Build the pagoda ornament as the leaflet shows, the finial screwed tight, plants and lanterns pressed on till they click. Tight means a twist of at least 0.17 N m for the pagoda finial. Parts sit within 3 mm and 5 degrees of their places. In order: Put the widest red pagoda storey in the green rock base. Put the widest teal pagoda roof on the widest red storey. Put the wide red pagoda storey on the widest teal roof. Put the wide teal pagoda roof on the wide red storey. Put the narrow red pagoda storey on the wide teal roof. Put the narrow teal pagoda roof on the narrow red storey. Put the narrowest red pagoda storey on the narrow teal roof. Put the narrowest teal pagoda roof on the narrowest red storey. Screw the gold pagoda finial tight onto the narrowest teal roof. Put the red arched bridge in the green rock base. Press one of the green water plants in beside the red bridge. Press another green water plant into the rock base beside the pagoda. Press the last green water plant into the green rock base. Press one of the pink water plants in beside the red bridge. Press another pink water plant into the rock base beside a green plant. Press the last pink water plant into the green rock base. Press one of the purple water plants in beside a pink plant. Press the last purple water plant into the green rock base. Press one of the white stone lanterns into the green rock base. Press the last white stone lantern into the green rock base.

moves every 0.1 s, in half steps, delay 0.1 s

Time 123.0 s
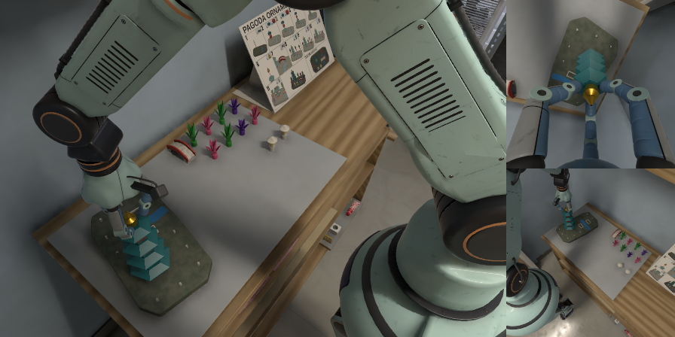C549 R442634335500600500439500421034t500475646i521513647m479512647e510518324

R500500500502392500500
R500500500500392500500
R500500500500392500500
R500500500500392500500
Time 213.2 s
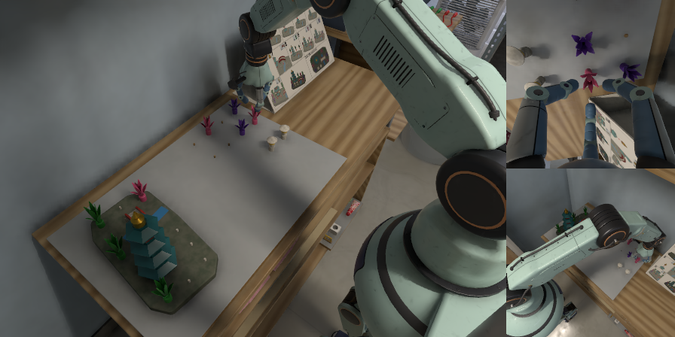C549 R500666461498600508476492597042t500471647i525515647m475514646e536554394

R496524500
R498538500
R500548500
R500552502
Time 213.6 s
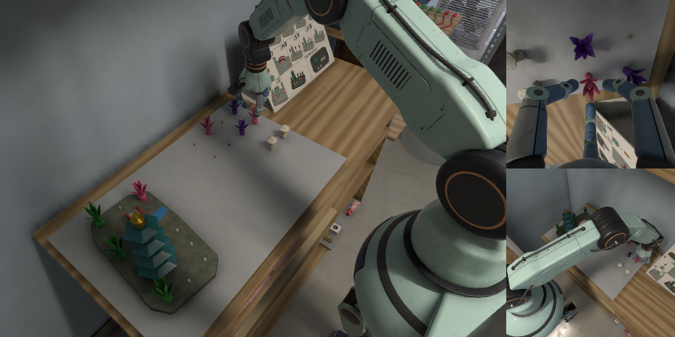C549 R500673461498600508476492597042t500471647i525515647m475514646e535557395

R500550500t500505500i495497500m504498500
R500542500500502500500
R500532500t500505500i495497500m504498500
R500520500t500501500i499499500m501499500
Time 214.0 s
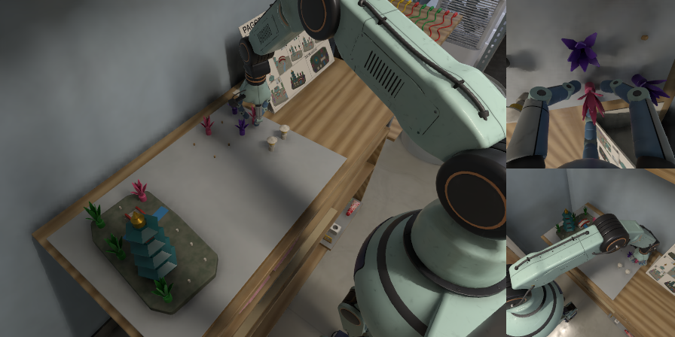C549 R500683461499600508477492597034t500475647i521512647m478513646e534565397

R500510500t500504499i495497498m505497499
Rt500502500i499499500m502499500
Rt500505498i494496497m505497498
Rt500500501i501501501m500500501
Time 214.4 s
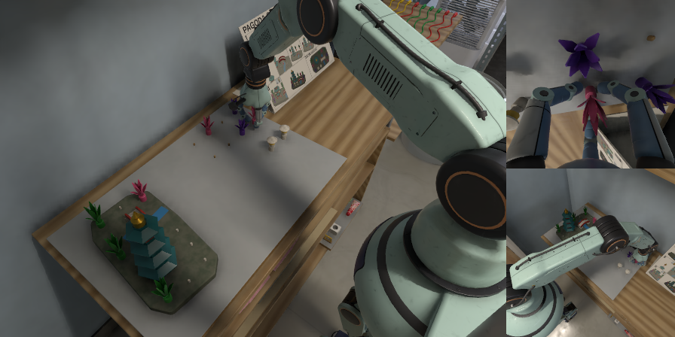C549 R500685461498600508477492597027t500479646i518510646m481511646e534567398

Rt500504501i497499501m503499501
Rt500503501m502499501
Rt500505500i496498500m504498500
Rt500506500i495497500m504497500
Rt500505500m504497500
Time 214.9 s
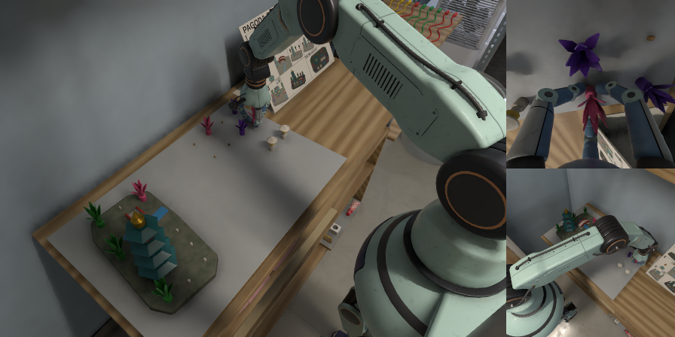C549 R500685461498600508477492597019t500483647i515509647m484509647e534567398

Rt500501500i500499500m502499500
Rt500505497i494496496m506496496
Rt500510494i487492492m512493492
Rt500514493i483490490m516491490
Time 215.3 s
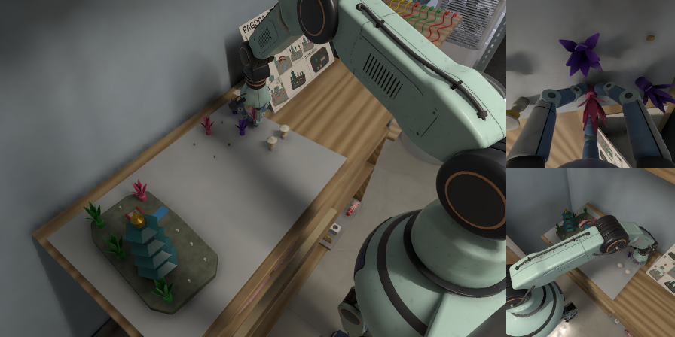C549 R500685461498600508477492597015t500485647i513508647m486508647e534567398

Ri484491490
hold
R500486500
R500462500
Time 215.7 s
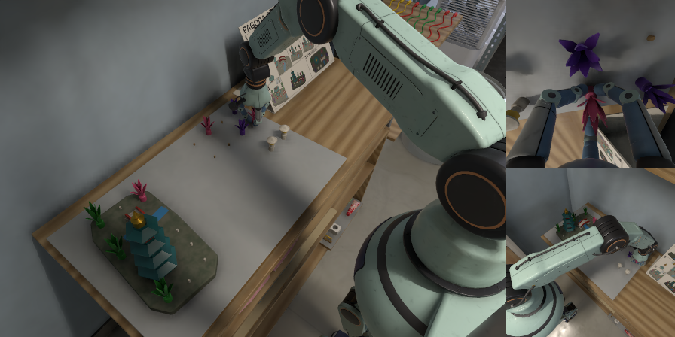C549 R500685461498600508477492597012t500487646i512507646m487508646e534567398

R500432498
R501408492
R500394482
R499382470
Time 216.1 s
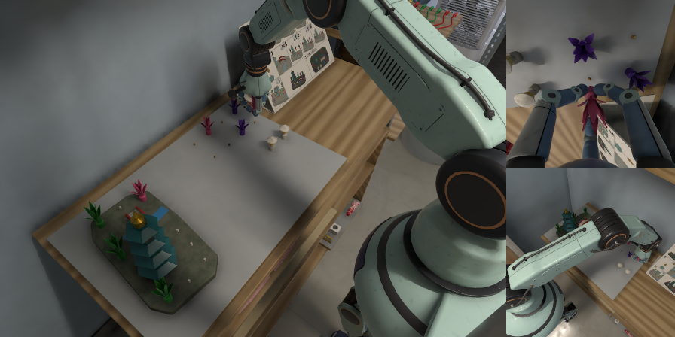C549 R500671461498600508477491597012t500487646i512507646m487508646e535556395

R497382455498502500500
R496384441
R494394429498504500500
R487400418
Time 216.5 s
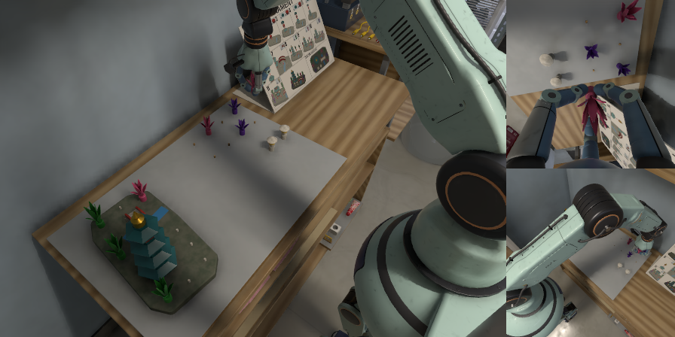C549 R500643449498600509478491597012t500487646i512507646m487508646e539530380

R482412409498502498500
R476420403498502498500
R471430398
R463438393498504500500
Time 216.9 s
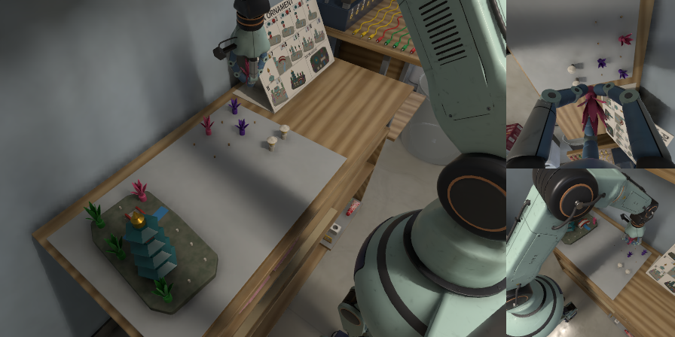C549 R495624429498600509479491597012t500487646i512507646m487508646e542514363

R454448390
R448458390498502500500
R440470391498504500500
R432480390
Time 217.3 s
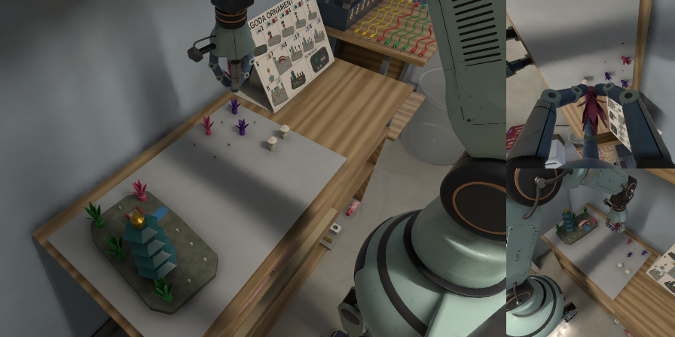C549 R487614408498600509481491598012t500487646i512507646m487507646e543508352

R425490393498502500500
R419500399498502500500
R414512404498504500500
R409522412
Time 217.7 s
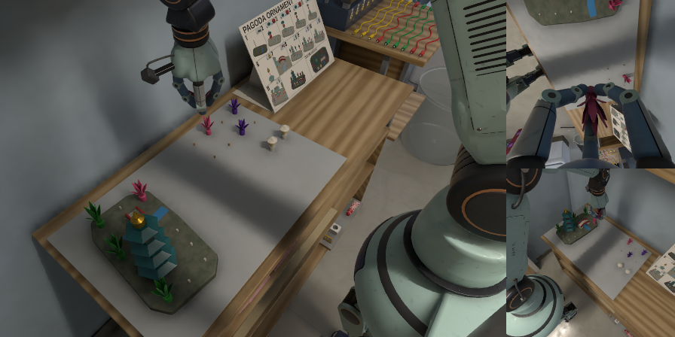C549 R468611382499600509484491598012t500487646i512507646m487507646e535509341

R406532419498502502500
R406542425498502502500
R403554431500502502500
R404564439500502502500
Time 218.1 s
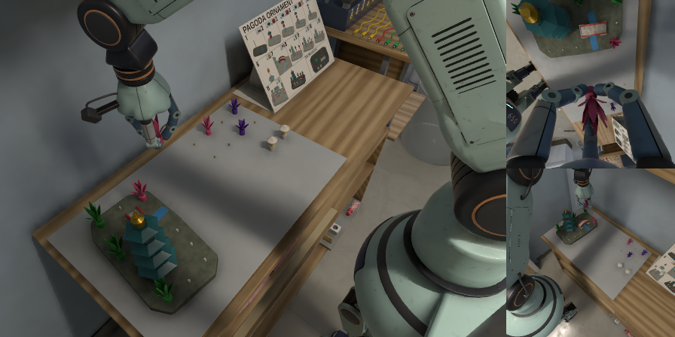C549 R450618367500600509486491599012t500487646i512507646m487507646e524515339

R405574447498502502500
R410584456500502502500
R419594465500502502500
R426604474500502502500
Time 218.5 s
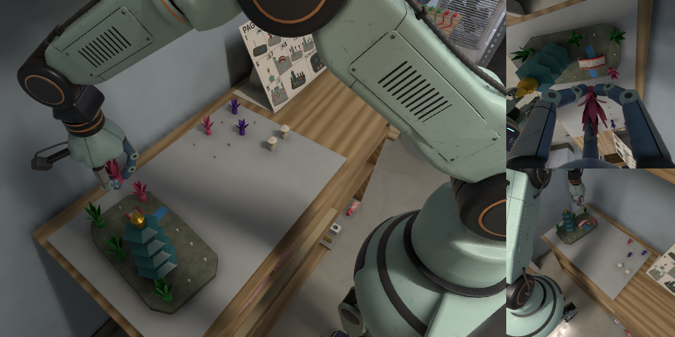C549 R430633355500600509487491599012t500487646i512507646m487507646e506532335

R438614481500502502500
R451620487500502502500
R467614492m516493492
R482602498
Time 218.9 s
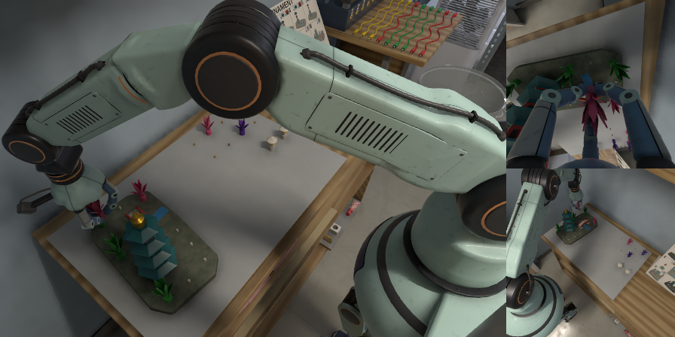C549 R416657350501600508489492599012t500487646i512507646m487507646e493556334

R492576501
R498548504
R500528502
R500512502
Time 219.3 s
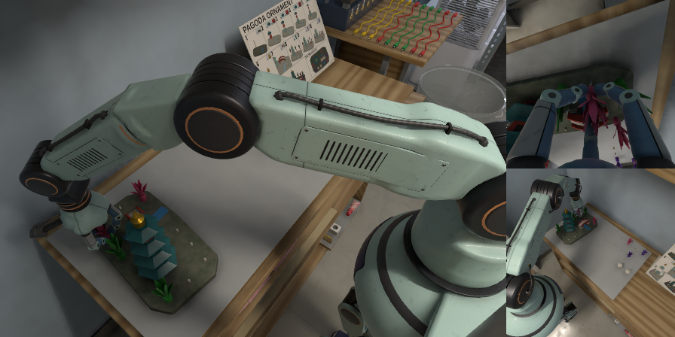C549 R413674350500600508489492599012t500487646i512507646m487508646e489570334

R500506500
hold
hold
hold
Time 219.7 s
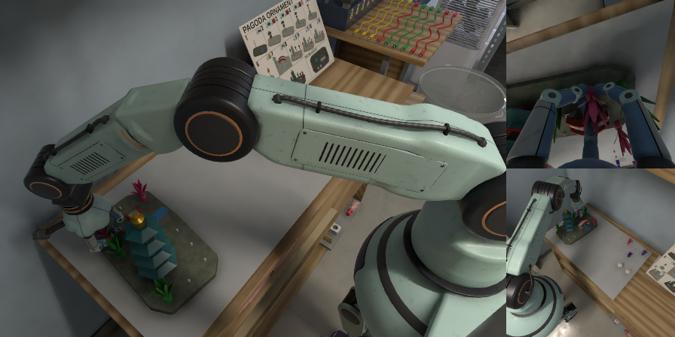C549 R413676350500600508489492599012t500487646i512507646m487508646e489571334

R500502500
R498506500496500500500
R498510500494500497500
R500510500
R500510500
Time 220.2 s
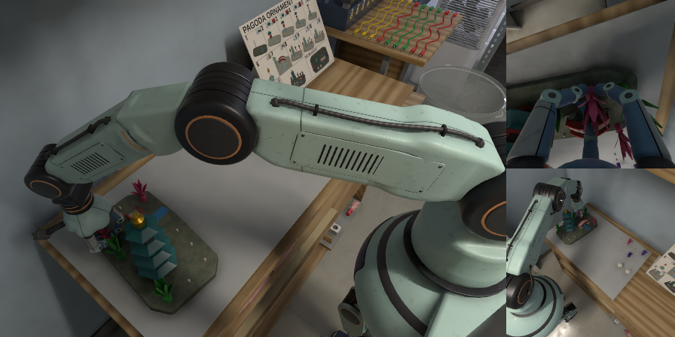C549 R413677350501600506489494599012t500487646i512507646m487508646e488573335

R500510500
R500510500
R500510500
R500508500
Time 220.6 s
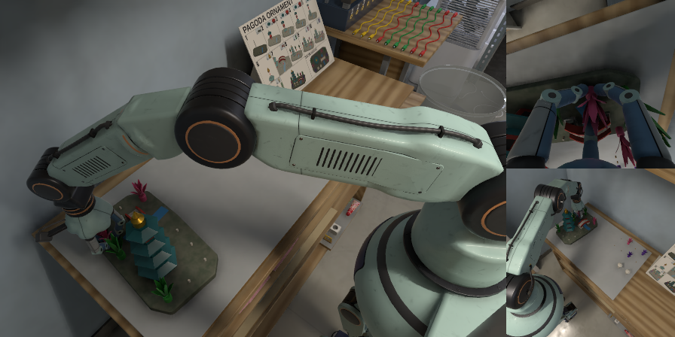C549 R413679350501600506489494599012t500487646i512507646m487508646e488575335

hold
R500506500
hold
hold
R500500500
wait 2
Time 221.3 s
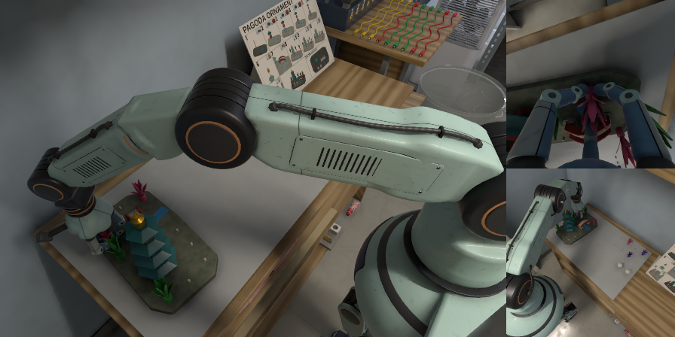C549 R413679350501600506489494599012t500487646i512507646m487508646e488575335

hold
Rt500507496i490495495m510495495
Rt500501499i498499499m502499499
Rt500498500i501501500m499501500
Rt500497500i503502500m497502500
Rt500492500i507504500m493504500
Rt500488500i511506500m489506500
Ri508504500m493504500
Rt500493500
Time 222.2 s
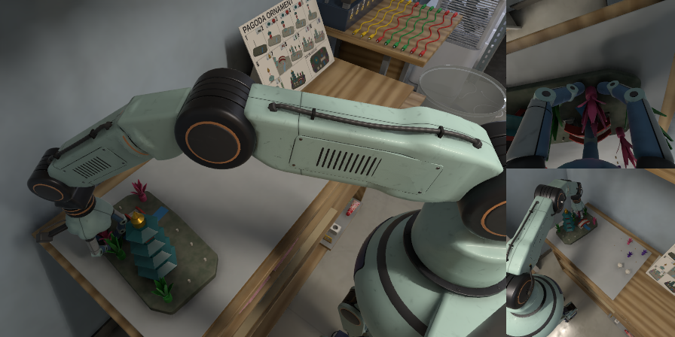C549 R413680350501600506489494599033t500476646i521512646m478513646e488575335

Rt500496500
hold
R500490500
R500466500t500499501
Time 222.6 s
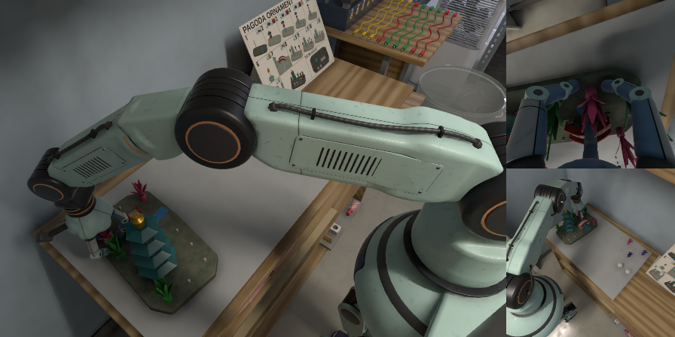C549 R413679350501600506489494599039t500472646i523513646m477514646e488575335

R500440500t500501500
R500424500t500502500
R503420506
R511430525500502500500
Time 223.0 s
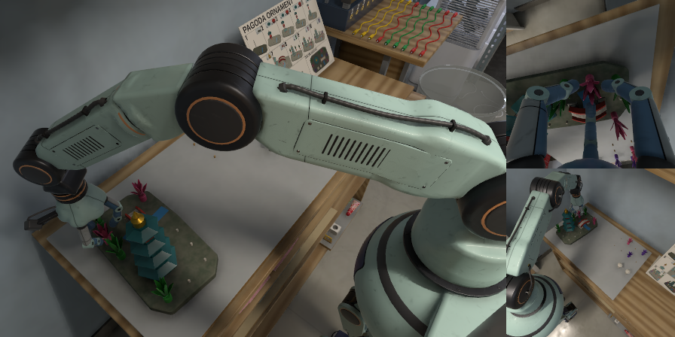C549 R413663350500600506489494599039t500473646i524513646m477514646e491563335

R525446551t500498500i502501500m498501500
R539456581502504498500
R551464602
R558474613502504500500
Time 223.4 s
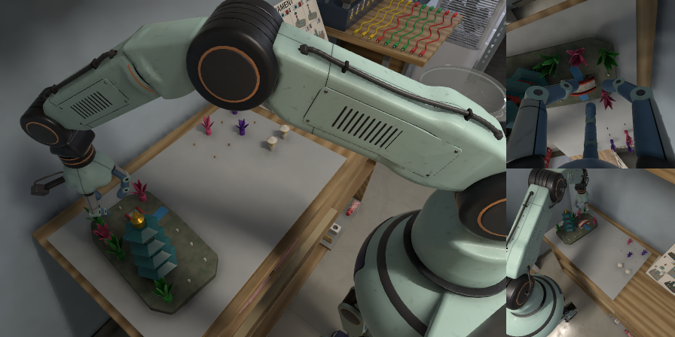C549 R420654363501600507491493599042t500471646i525514646m475515646e495555340

R558482613504504500500
R558488615504506498500
R558492615504506498500
R558496615504506500500
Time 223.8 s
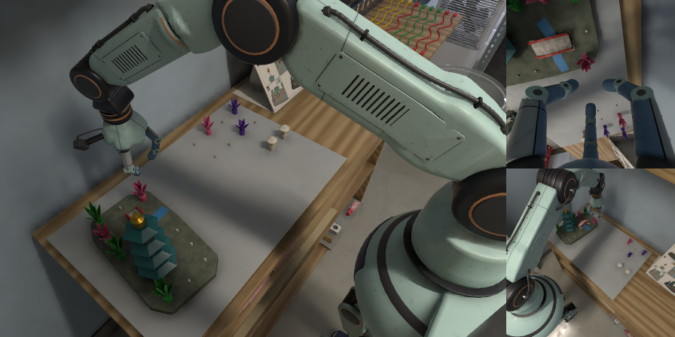C549 R433650389501600509495491599043t500471646i525515646m475515646e502547352

R558500615504506500500
R558504615506504501500
R560508617506504501500
R558512613504506498500
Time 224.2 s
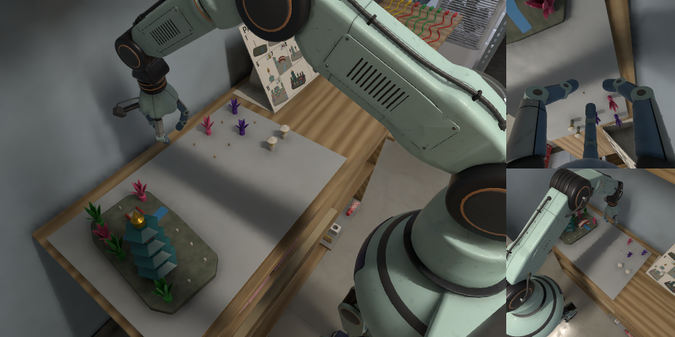C549 R446651414500599512499488599043t500471646i525515646m475515646e509546364

R556520611504506498500
R556528613504504500500
R553536604504504500500
R540546579504502500500
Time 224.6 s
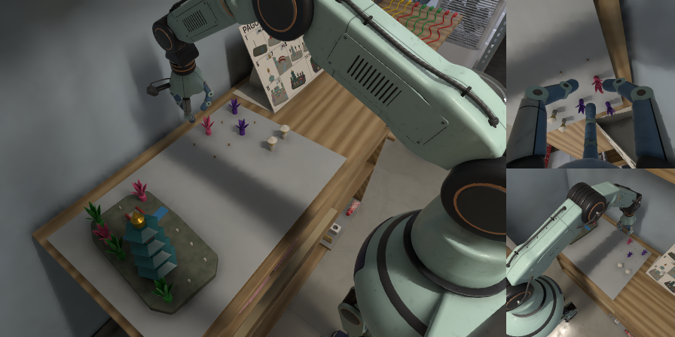C549 R460657441501599514503486599043t500471646i525515646m475515646e516556379

R526550555
R511538525
R503526506
R500512498502502500500
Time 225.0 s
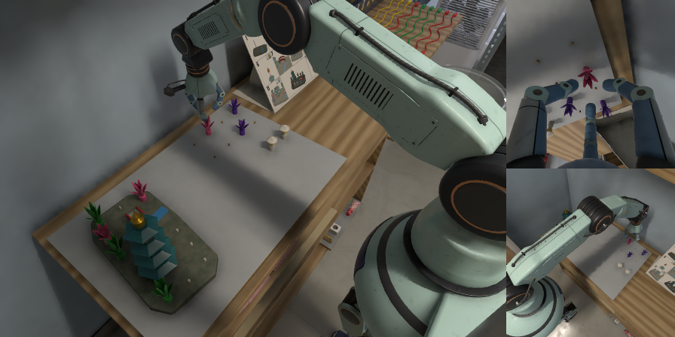C549 R464665449501599515503485599043t500471646i525515646m475515646e517563384

R500506498
hold
hold
hold
R498510500
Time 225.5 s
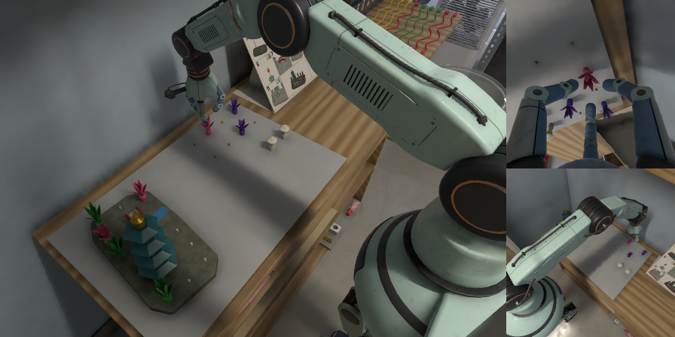C549 R464666449501599515504485599043t500471646i525515646m475515646e517564384

R496522502500498500500
R498538502
R500548500
R500552500
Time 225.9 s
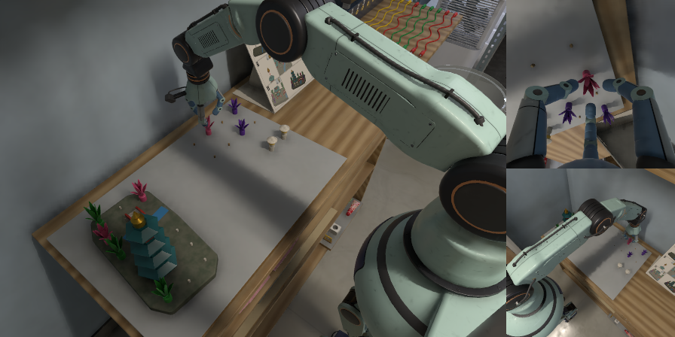C549 R463671449501599515503485599043t500471646i525515646m475515646e516568384

R498548500t500505500i496498500m504498500
R500542500
R500534500t500505500m504498500
R500518500t500504500i496498500m504498500
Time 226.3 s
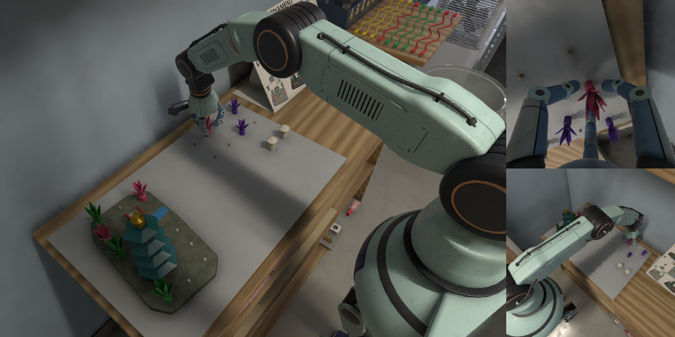C549 R463682449501599515503485599035t500475646i522513646m478513646e515577386

R500512500t500502499i497498499m503498499
R500504500t500506498i492495497m508495497
Rt500502499i498499499m502498499
Rt500505499i494497498m506496498
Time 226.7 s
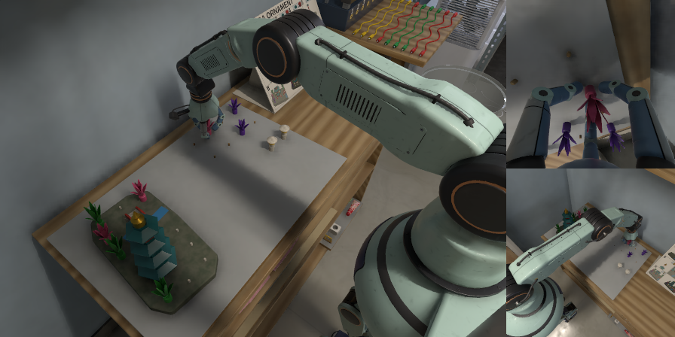C549 R463684449501599515503485599026t500479645i518510645m482511645e515578386

Rt500501502i500500502m500500502
Rt500501502i500500502m501500502
Rt500502501i500500502m501500502
Rt500505500i497498501m503498501
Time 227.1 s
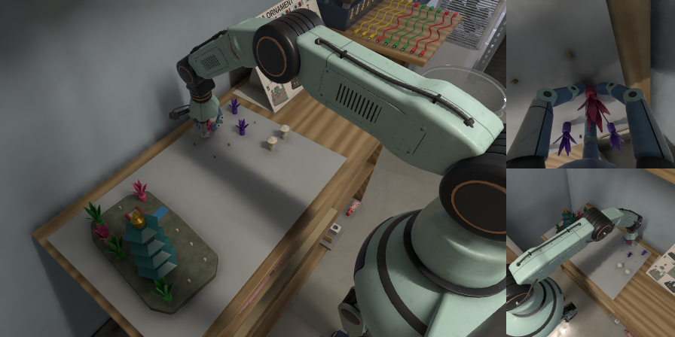C549 R463684449501599515503485599020t500482647i516509646m485509646e515578386

Rt500505500i496498500m504498500
Rt500505500i496497500m505497500
Rt500501499i499499499m502499499
Rt500506497i493496496m508495495
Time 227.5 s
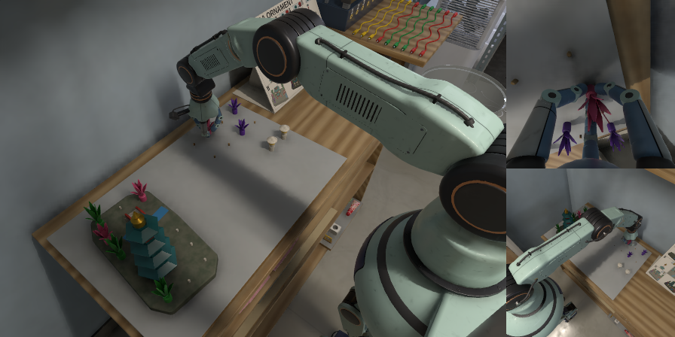C549 R463684449501599515503485599015t500486647i514508647m487508648e515578386

Rt500510494i487492492m514492491
Rt500514493i483491490m517490489
Rm516491490
R500496500
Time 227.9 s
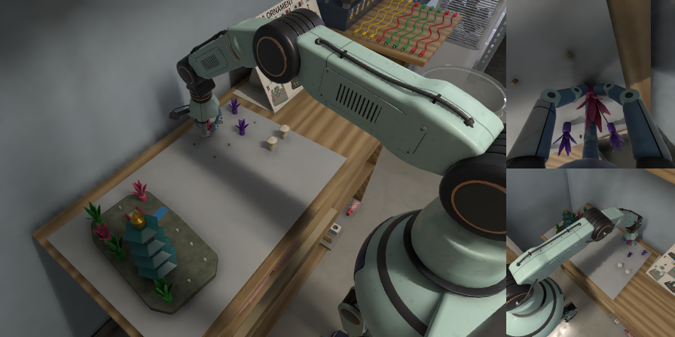C549 R463684449501599515503485599012t500487646i513507646m488507646e515578386

R500478500t500512494
R502460500
R509462491
R521474476498498500500
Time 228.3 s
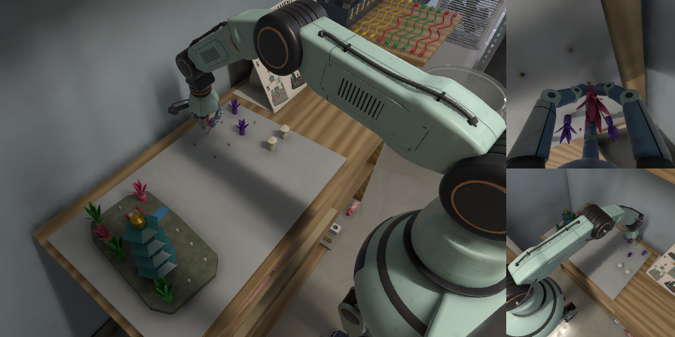C549 R464679449501599516503484599012t500487646i513507646m488507646e515574385

R535480456498494500500
R547480437500494500500
R555480418500492498500
R557482402498488498500
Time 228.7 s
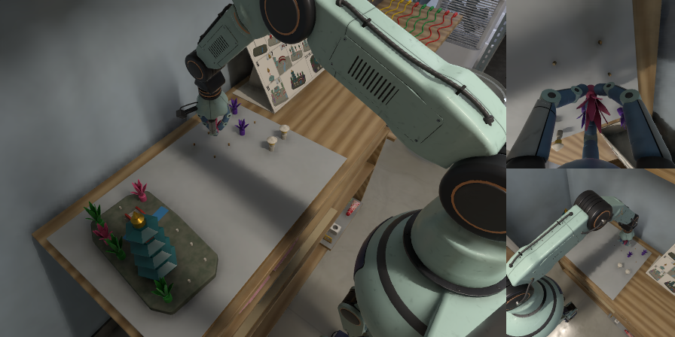C549 R472674437500599516499484599012t500487646i513507646m488507646e518557382

R552486391498486500500
R547488386498486500500
R539488382496484498500
R531490381496484498500
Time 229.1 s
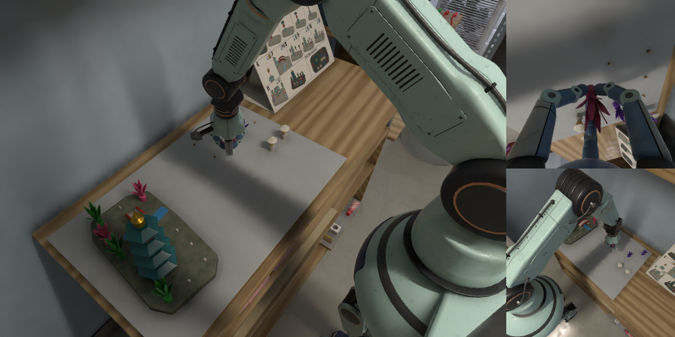C549 R484670410498599515487485598012t500487646i513507646m488507646e521535369

R521494380498484498500
R513496379498482498500
R503496380498482498500
R493496377498482500500
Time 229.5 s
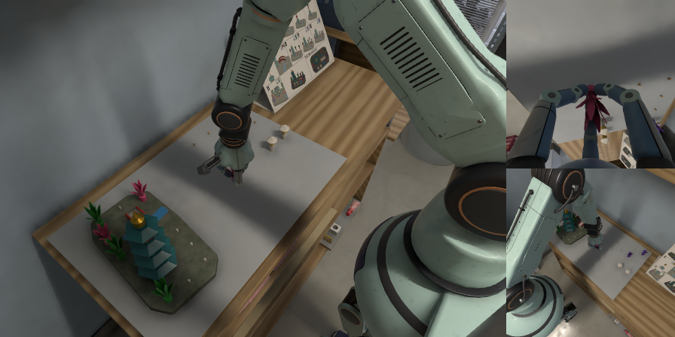C549 R487669386497599514475485596012t500487646i513507646m488507646e520529360

R483498377498484500500
R477500377498484500500
R469504380498484500500
R460504385498484500500
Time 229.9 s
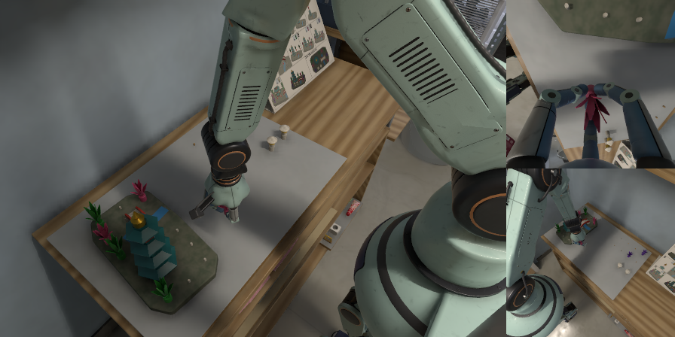C549 R482668356495599514462485591012t500487646i513507646m488507646e514525341

R452506388498486500500
R445506393498488500500
R444508405498490500500
R448510424498492500500
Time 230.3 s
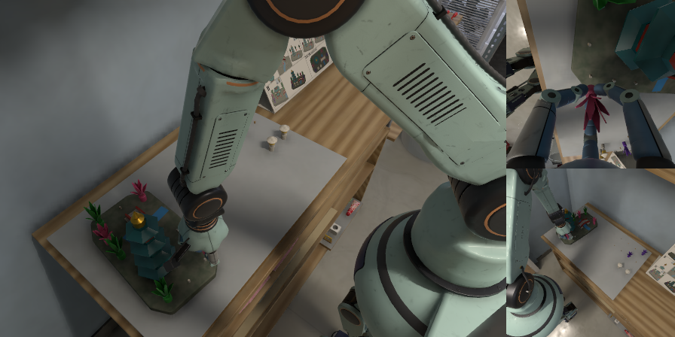C549 R472669336494599513454486588012t500487646i513507646m488507646e510526329

R460516445498494500500
R473518469
R487520487
R496520496
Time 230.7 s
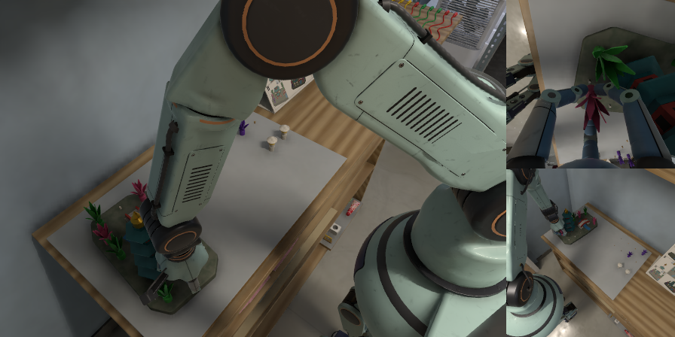C549 R464673325494599512451486586012t500487646i513507646m488507646e505531321

R500514500
R500506502
R500502502500498502500
hold
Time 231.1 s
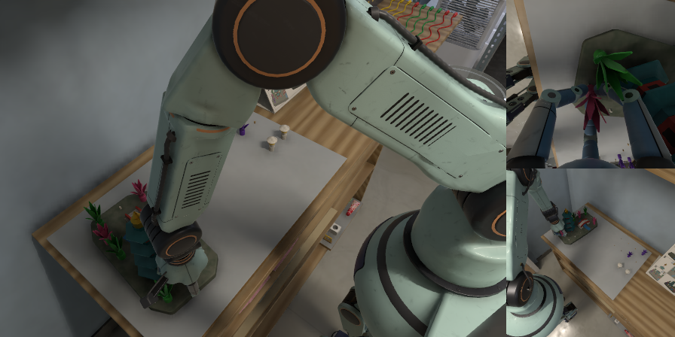C549 R464675325494599512451487586012t500487646i513507646m488507646e503534321

hold
hold
R502504500498500496500
R504510500497500494500
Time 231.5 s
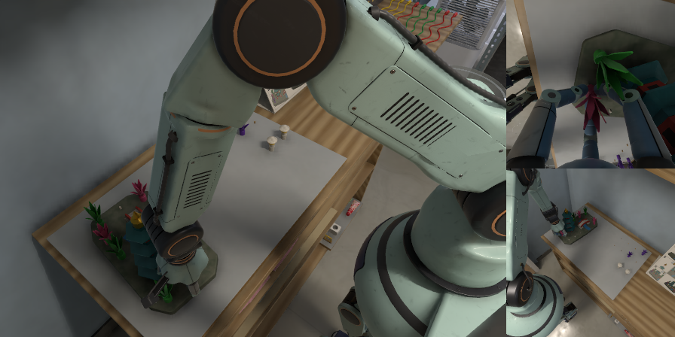C549 R464676325494599512450487586012t500487646i513507646m488507646e503534321

R502512500
R500510500
R500510500
R500510500
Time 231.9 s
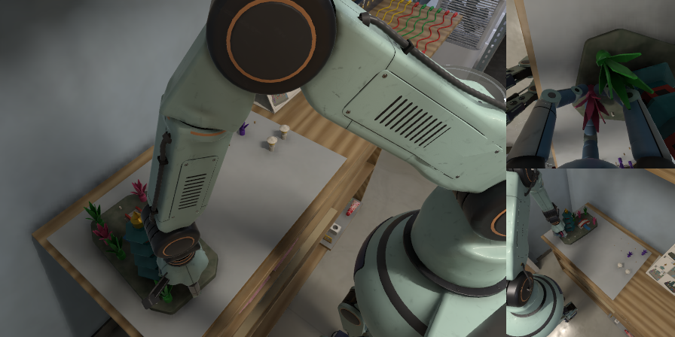C549 R464678325496599510450489586012t500487646i513507646m488507646e502536322

R502510500
R502510500i485491491m516492491
R500500500
hold
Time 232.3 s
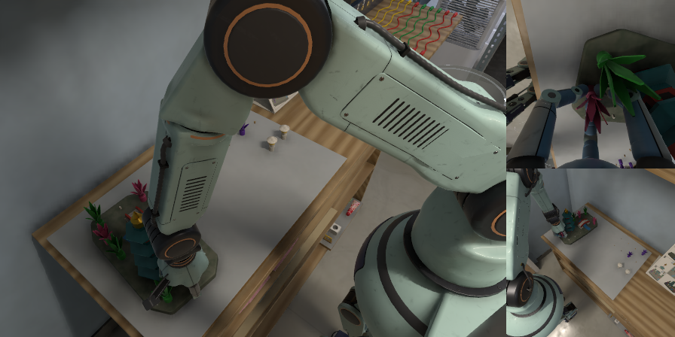C549 R464679325496599510450489586012t500488646i513508646m488507646e501537322

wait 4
Rt500510495i486492492m514493492
Rt500504498i494496497m506497497
R502500500t500499500i501500500m499500500
Rt500497500i502501500m498501500
Rt500495500i504502500m496502500
